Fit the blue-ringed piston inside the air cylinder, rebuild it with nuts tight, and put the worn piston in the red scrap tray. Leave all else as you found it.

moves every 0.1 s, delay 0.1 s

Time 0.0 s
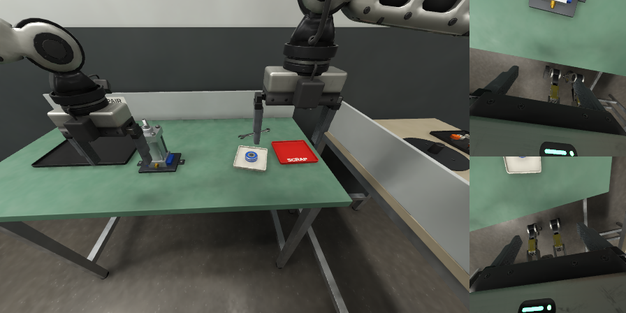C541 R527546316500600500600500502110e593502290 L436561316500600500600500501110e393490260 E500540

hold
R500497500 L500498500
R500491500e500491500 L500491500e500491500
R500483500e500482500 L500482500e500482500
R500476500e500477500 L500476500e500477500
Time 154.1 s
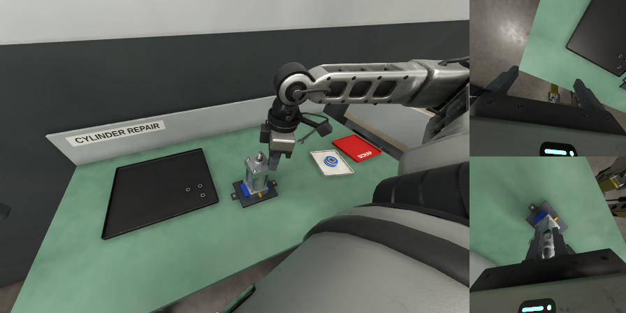C546 R527583324500600500478500403020e599525315 L399560268500600500583500555110e393488198 E467545

R499500498500556500500
R499500498500556500500e499497500
R498500499500557500500
R497500499500553500500
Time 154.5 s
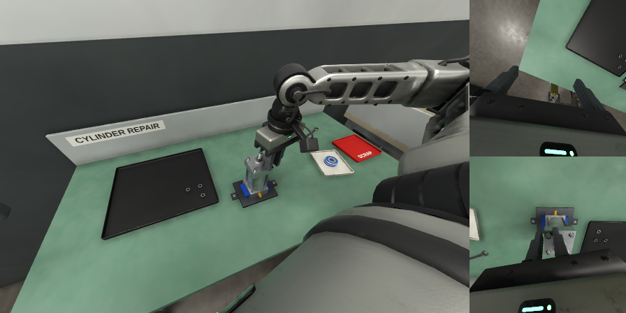C546 R526583323500600500413500451020e598525315 L399560268500600500583500555110e393488198 E467545

R498500499500533500500
R500500500500508500480
R501500501500479500500
R502500501500456500500
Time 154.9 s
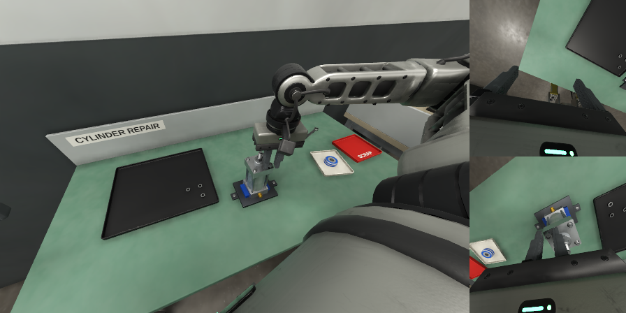C546 R526583323500600500401500483013e598525316 L399560268500600500583500555110e393488198 E467545

R502500501500446500500
R502500502500444500500
R501500502500443500500e501499499
R501500502500443500500
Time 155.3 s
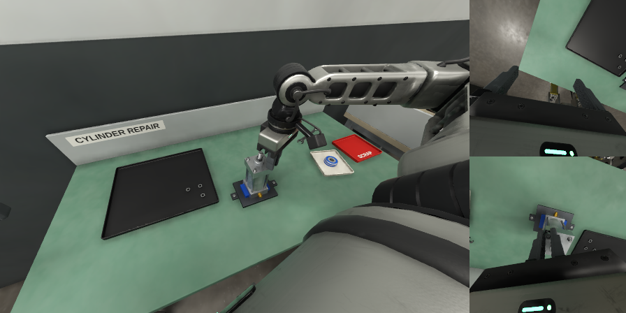C546 R527583323500600500434500425012e598526315 L399560268500600500583500555110e393488198 E467545

R500500502500443500500
R500500502500444500500
R499500502500444500500e500497500
R499500502500447500500
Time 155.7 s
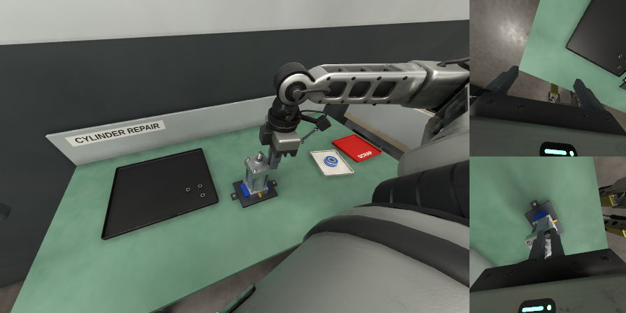C546 R527583324500600500522500402012e599526315 L399560268500600500583500555110e393488198 E467545

R499500501500466500500
R499500500500491500510
R500500499500521500508
R501500498500545500500
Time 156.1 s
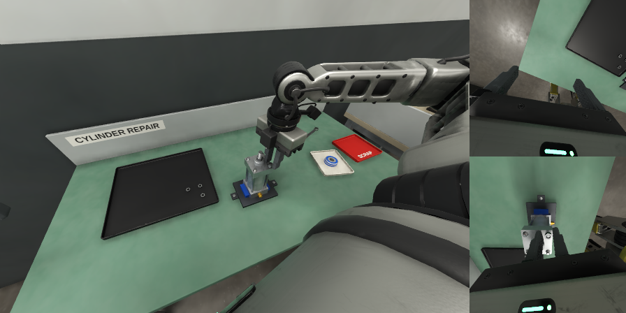C546 R527583325500600500554500416022e598525316 L399559268500600500583500555110e393488198 E467545

R501500498500555500500
R500500498500556500500
R499500498500556500500
R499500497500557500500e500497500
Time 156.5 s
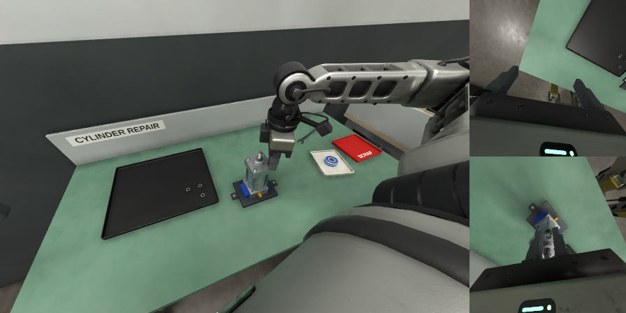C546 R527583324500600500478500402020e598526315 L399559268500600500583500555110e393488198 E467545

R499500498500557500500
R499500498500556500500
R498501499500556500500
R498500499500553500480
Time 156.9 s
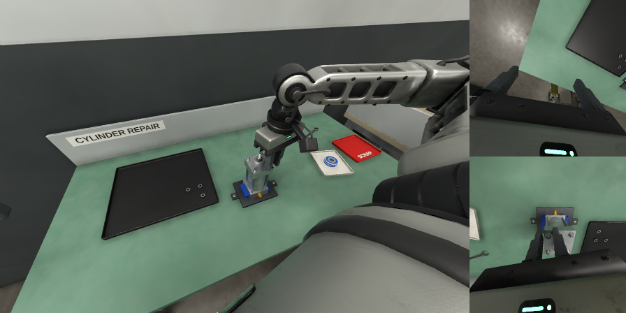C546 R526583323500600500413500451020e598525316 L399560268500600500583500555110e393488198 E467545

R499500500500534500500
hold
R500500500
R500500500500500500500
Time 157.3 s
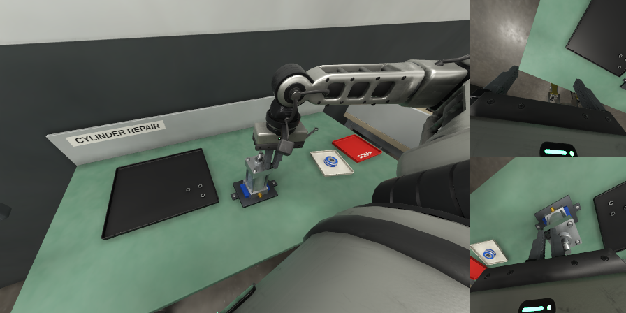C546 R526583323500600500401500489012e598526316 L399560268500600500583500555110e393488198 E467545

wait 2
R501500500500477500500e500498499
R502500501500453500500
R502500501500444500500
R502500502500444500500
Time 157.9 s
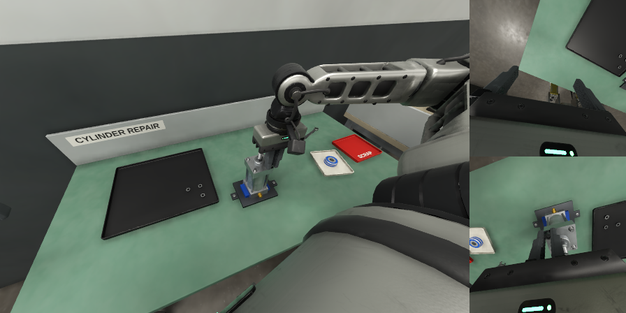C546 R526583323500600500410500457012e598525316 L399560268500600500583500555110e393488198 E467545

R501500502500444500500
R501500502500444500500e500498499
R500500502500443500500
R500500502500443500500
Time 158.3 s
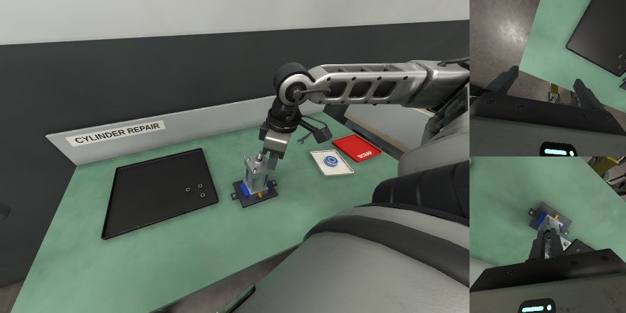C546 R527583324500600500470500404012e598525315 L399559268500600500583500555110e393488198 E467545

R499500502500443500500
R499500502500447500500
R499500501500467501500
R500500500500492501510
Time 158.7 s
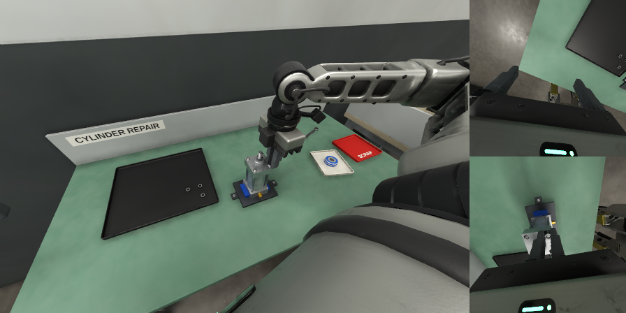C546 R527583325500600500542500409012e598525316 L399559268500600500583500555110e393488198 E467545

R500500499500521500508
R501500498500544500500e500498499
R500500498500555500500
R500500498500557500500
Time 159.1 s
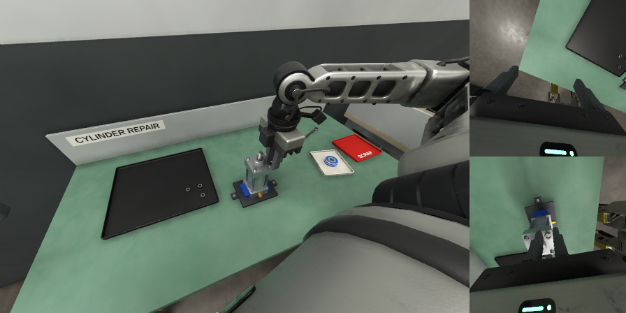C546 R527583325500600500539500408020e598525315 L399559268500600500583500555110e393488198 E467545

R500500497499556500500
R499499498500556500500
R499500498500556500500e499496500
R498500498500557500500
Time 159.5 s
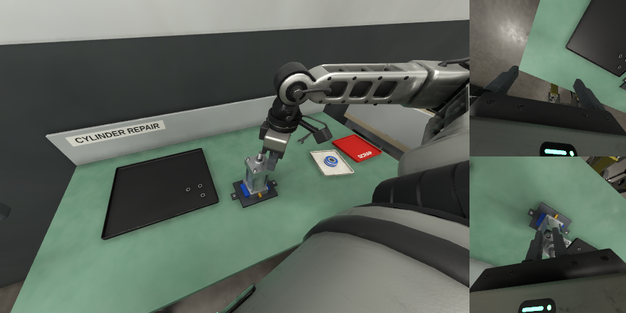C546 R527583323500600500449500414020e598526315 L399560268500600500583500555110e393488198 E467545

R498500499500557500500
R498500499500553500500
R499500500500533500500
R500500500500508500480
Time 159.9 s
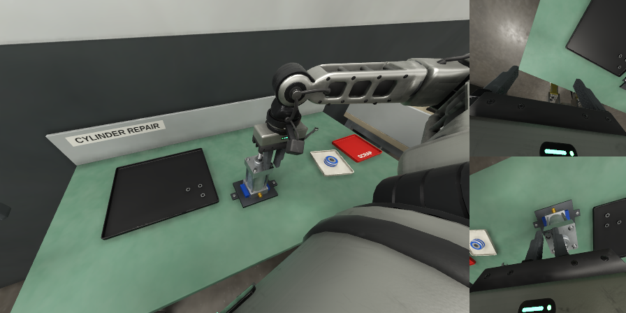C546 R526583323500600500402500479020e598525316 L399559268500600500583500555110e393488198 E467545

R501500500500479500500
R502500501500456500500
R502500501500445500500
R502500502500444500500e502499498
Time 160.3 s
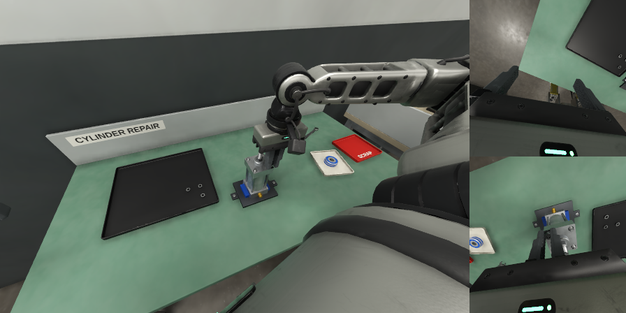C546 R526583323500600500409500458012e598525316 L399559268500600500583500555110e393488198 E467545

R501500502500444500500
R501500502500443500500
R500500502500443500500
R500500502500443500500
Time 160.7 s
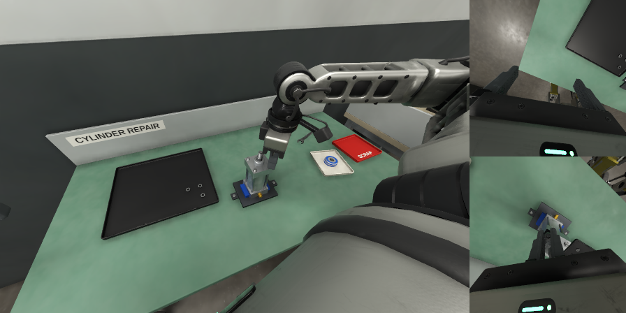C546 R527582324500600500471500404012e598525315 L399559268500600500583500555110e393488198 E467545

R499500502500443500500
R499500502500448500500e500496500
R499500501500467501500
R500500500500491500510
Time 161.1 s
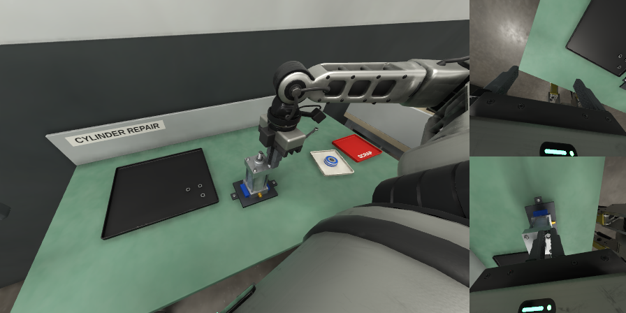C546 R527582325500600500550500413012e598525315 L399559268500600500583500555110e393488198 E467545

R500500499500521500508
R500500498500544500500
R501500498500555500500
R501500498500557500500
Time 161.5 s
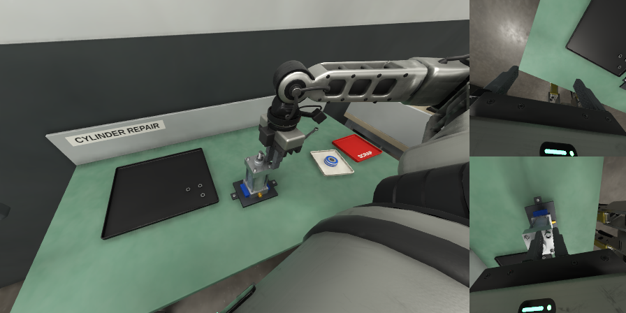C546 R527582324500600500529500404020e598525316 L399559268500600500583500555110e393488198 E467545

R499500498500557500500
R499500497500556500500
R498500498500556500500e498497501
R498500499500556500500
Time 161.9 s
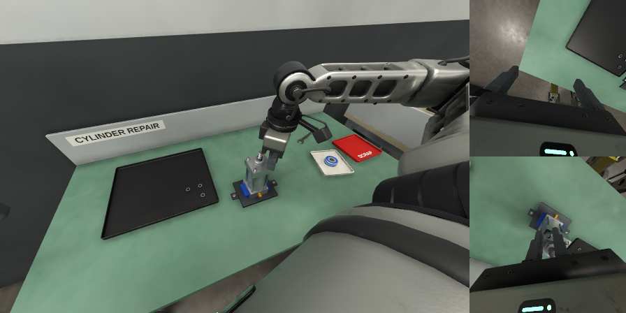C546 R527582324500600500458500409020e598526315 L399559268500600500583500555110e393488198 E467545

R498500499500557500500
R498500499500553500500
R499500499500533500500
R500500500500508500480
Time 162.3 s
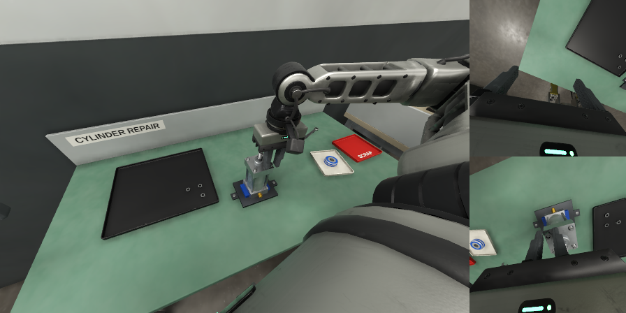C546 R526582323500600500402500479020e598525316 L399559268500600500583500555110e393488198 E467545

R501500501500479500500
R502499501500456500500e502498498
R502499501500446500500
R502499502500444500500
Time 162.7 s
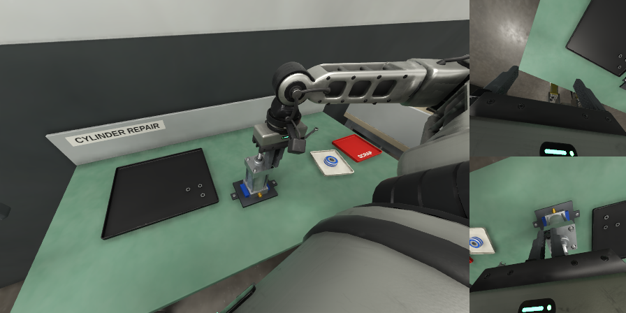C546 R526582323500600500409500458012e598525316 L399559268500600500583500555110e393488198 E467545

R502500502500443500500
R501499502500443500500
R500499502500443500500
R500499502500444501500e499498499
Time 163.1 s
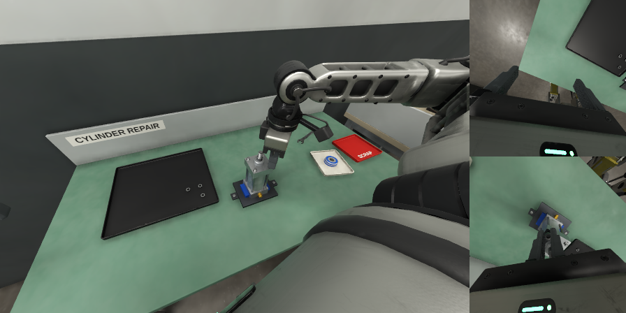C546 R527582324500600500471500404012e598525315 L399559268500600500583500555110e393488198 E467545

R500500502500444501500
R499499502500447500500
R499500502500467500500
R499500501500488500500
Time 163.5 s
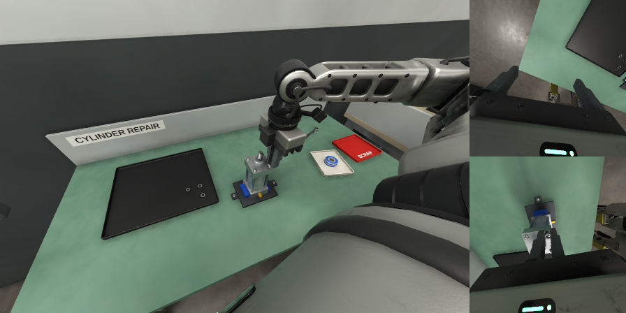C546 R527582325500600500542500409012e598525315 L399559268500600500583500555110e393488198 E467545

hold
hold
R500487500
R499475500
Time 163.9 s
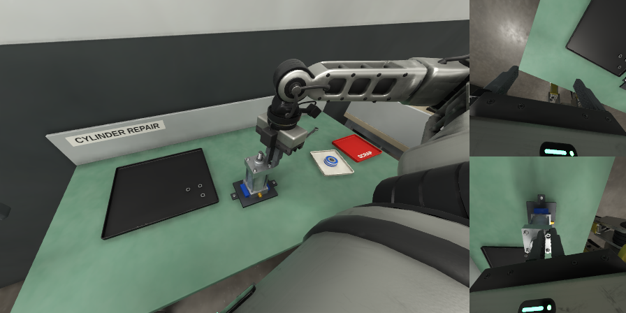C546 R527582325500600500559500419012e598525316 L399559268500600500583500555110e393488198 E467545

R493469499500499500500
R486472498500498500500
R478482497500498500500e480481514
R472496496500498500500e475480516
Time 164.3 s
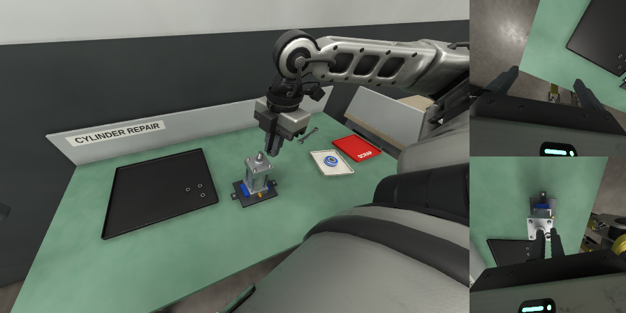C546 R524570324500600500560500420012e595521318 L399559268500600500583500555110e393488198 E467545

R465510496500496500500e467483520
R460521496500495500500e459486522
R456530495500494500500
R454535495500494501500
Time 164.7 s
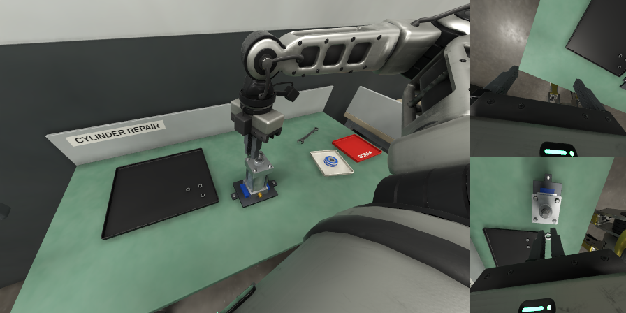C546 R509573323501600500564500423012e581513326 L399559268500600500583500555110e393488198 E467545

R453536494500494501500
R454537495500494501500
R454538495500494501500
R454537495500495501500
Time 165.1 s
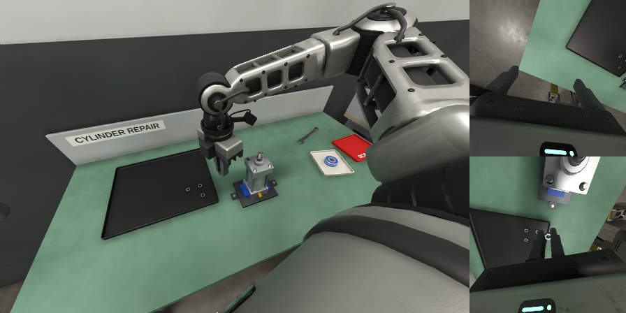C546 R489588320501600500571499429012e558515334 L399559268500600500583500555110e393488198 E467545

R456535495500495501500
R461533495500495501500e455517499
R470529497501496501500
R480525499501497501500
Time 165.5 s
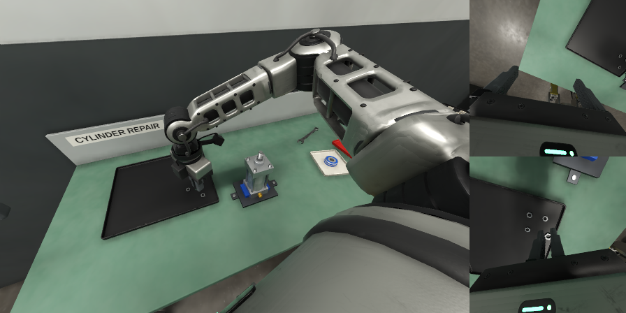C546 R471603317501600499576499435012e536522335 L399559268500600500583500555110e393488198 E467545

R489524499
R494524500
R498521500500500500500
R499516500
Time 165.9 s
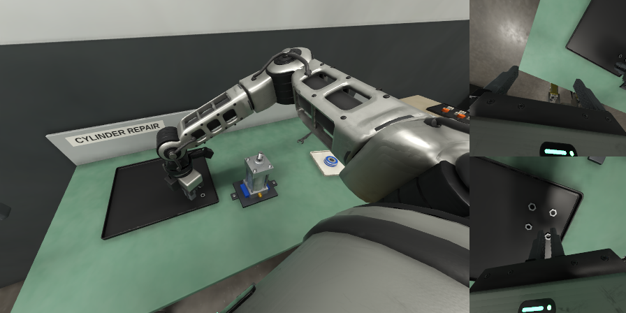C546 R465614317500600500578500437012e528529334 L399560268500600500583500555110e393488198 E467545

R500508500
R500502500500500500514
hold
hold
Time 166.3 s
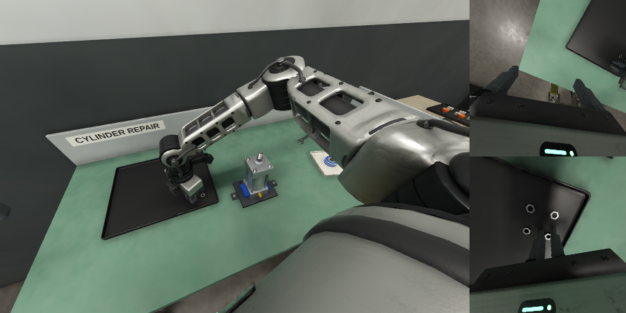C546 R465618317500600500578500437018e527531334 L399560268500600500583500555110e393488198 E467545

R500500500
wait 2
R500487500
R501473500
R506465501500501500500
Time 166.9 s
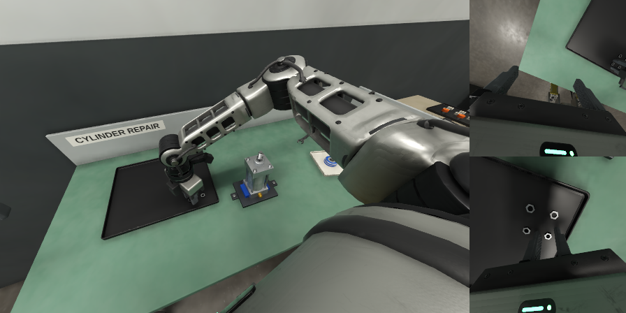C546 R465618317500600500578500437026e528530334 L399560268500600500583500555110e393488198 E467545

R513464502500503500540
R526466505500507500540
R539469508500511500538e545479502
R548469509500514500500e552479498
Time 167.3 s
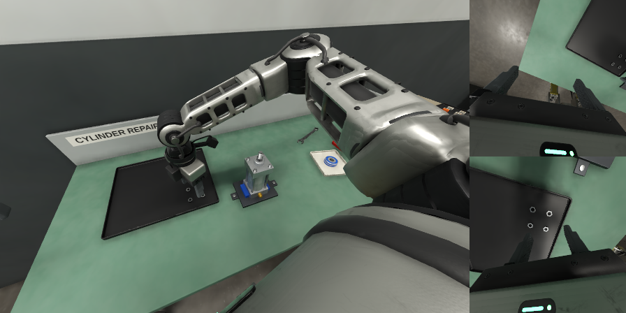C546 R471601318500600500574501433066e537522335 L399560268500600500583500555110e393488198 E467545

R551468509499515499500
R552469510499515499500
R552469510500514499500
R551470509500514499500
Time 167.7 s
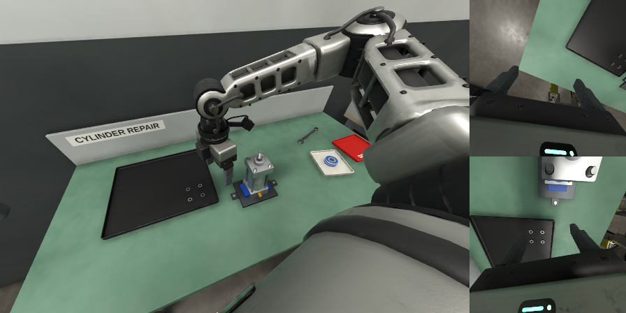C546 R492587322499600500558500419085e561515333 L399559268500600500583500555110e393488198 E467545

R548472508500514499500
R541478508499512500500
R533486507500510500500
R521502504500506499500
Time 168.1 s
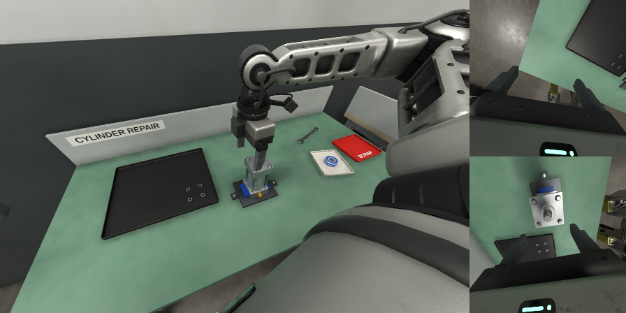C546 R512576326499600500541500409085e584516325 L399559268500600500583500555110e393488198 E467545

R512517502
R505527502e501506500
R501530501e499504502
R500525500
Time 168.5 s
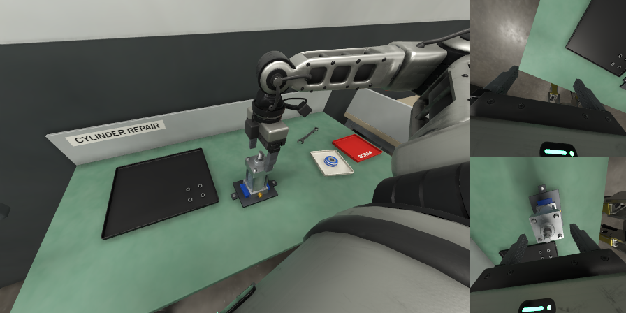C546 R518581327500600500536500407085e590520322 L399559268500600500583500555110e393488198 E467545

R500517500
R500509500
R500503500500501500460
R500500500500501500460
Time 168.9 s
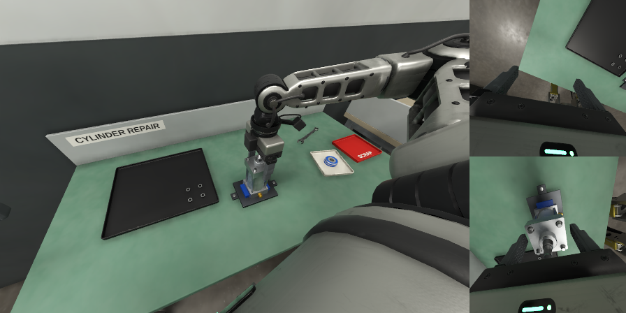C546 R518589327500600500536500407085e589522323 L399560268500600500583500555110e393488198 E467545

R500500500500500500460
R500500500500500500490
R500500500500500500490
R500500500500500500490
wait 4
R500487500
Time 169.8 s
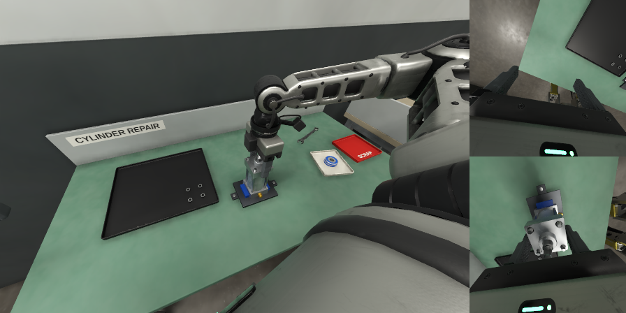C546 R518589327500600500536500407064e589522323 L399560268500600500583500555110e393488198 E467545

R500475500
R500468500
R500467500
R500466500
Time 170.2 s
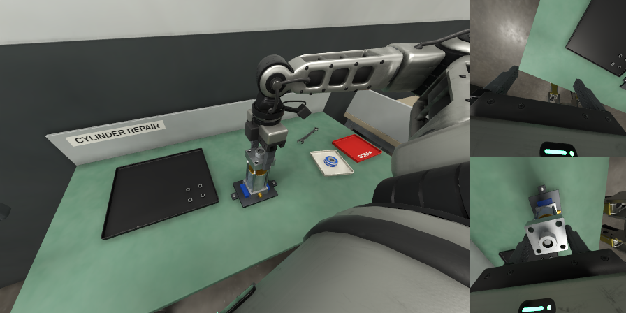C546 R518579327500600500536500407064e590520322 L399560268500600500583500555110e393488198 E467545

R498468500
R493474502e493486502
R487482504
R478495507
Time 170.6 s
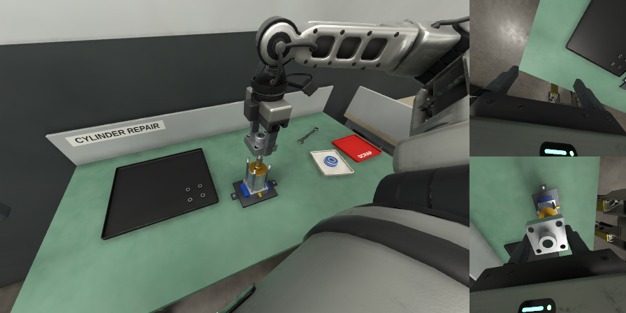C546 R516567328500600500536500407064e589516322 L399559268500600500583500555110e393488198 E467545

R469508509
R460518512
R455524513
R452529514
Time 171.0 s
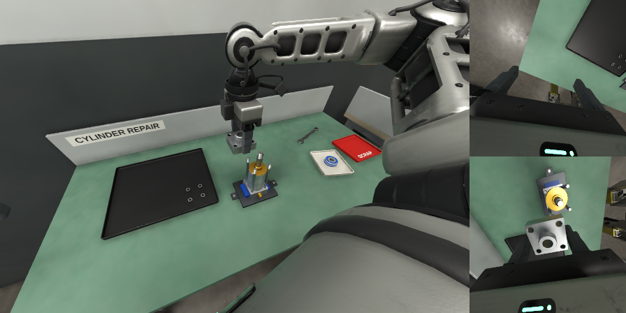C546 R502571332501600500536499407064e576511328 L399559268500600500583500555110e393488198 E467545

R452532514e450504515
R454534514e450506511
R455536514
R455537514
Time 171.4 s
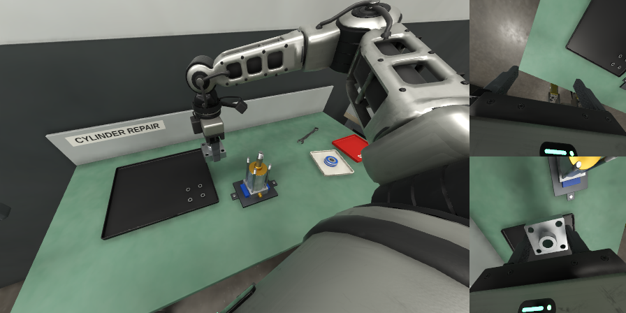C546 R482585338501600500536499407064e554513334 L399559268500600500583500555110e393488198 E467545

R456537513
R458535513
R461533512
R469529510
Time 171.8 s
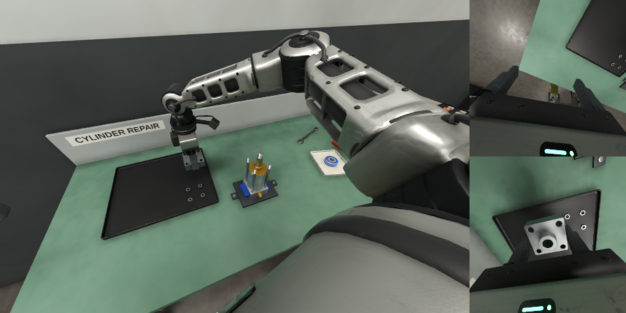C546 R463601343501600499536499407064e534522335 L399559268500600500583500555110e393488198 E467545

R479526507
R488524504
R494524502
R498521501
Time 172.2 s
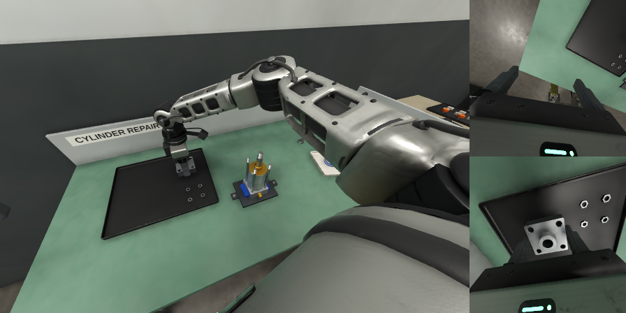C546 R455612345500600500536500407064e522531332 L399559268500600500583500555110e393488198 E467545

R500515501
R500507500
R500502500500500500521
hold
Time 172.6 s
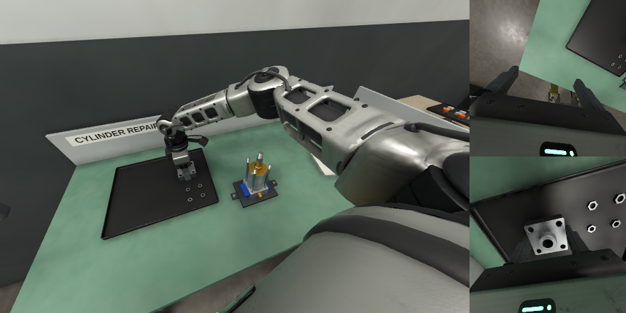C546 R455618345500600500536500407064e520535332 L399559268500600500583500555110e393488198 E467545

hold
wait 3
R500488500
R501474500
R505465498
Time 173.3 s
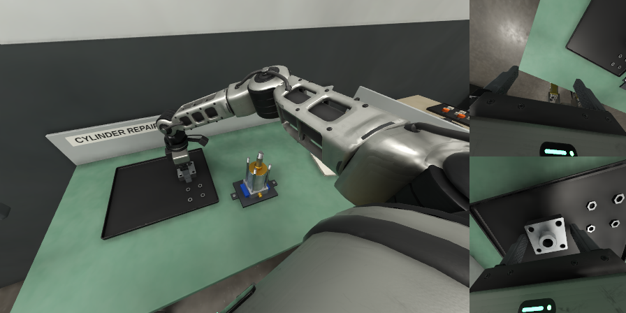C546 R455617345500600500536500407085e520534332 L399559268500600500583500555110e393488198 E467545

R512463496500500500460
R526465493500500500460
R539468489500500500460e543471506
R547468486500500500487e550474504
